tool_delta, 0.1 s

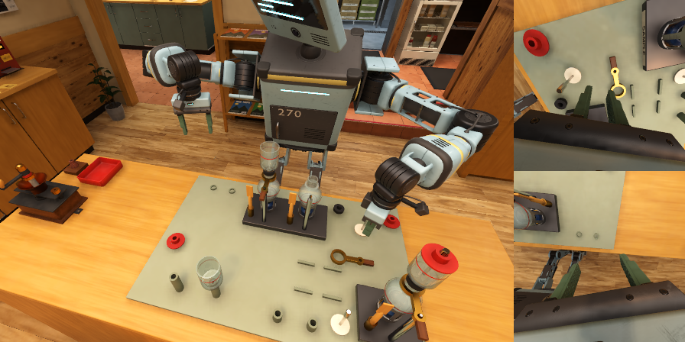R -203 460 701, 1 100 -1, -100 1 -7, 72. L 321 617 418, -1 100 0, -64 0 -77, 27. Base. Camera 750, -1 68 73, 100 1 0

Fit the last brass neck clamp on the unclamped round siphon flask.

R500500500500500500500 L499518523500500482500 B500500500
